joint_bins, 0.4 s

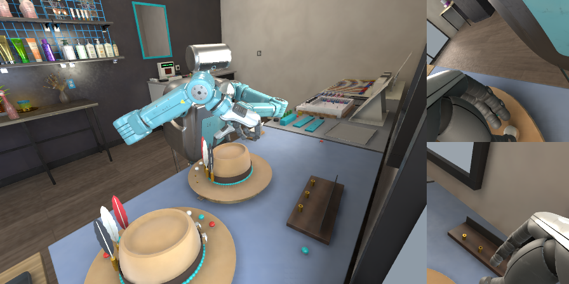R joints 107 62 -66 93 105 -75 22, 562 -260 1062, -14 40 -91, 94 34 0, 9, tips 16 30 124, 16 64 125, 7 44 74. L joints 89 8 -82 113 89 -66 -18, 300 -102 862, 0 0 -100, 49 87 0, 18, tips 15 -30 124, 24 -63 125, 6 -64 125. Torso joints 188. Base. Camera 871 -728 1320, -64 63 -44, 72 69 -6

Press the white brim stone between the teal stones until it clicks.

128 128 128 128 128 128 128 25 128 128 128 128 128 128 128 128 128 128 128 128 128 128 128 128 21 128 124 128 128 132 128 128 133 128 128 128 128 128
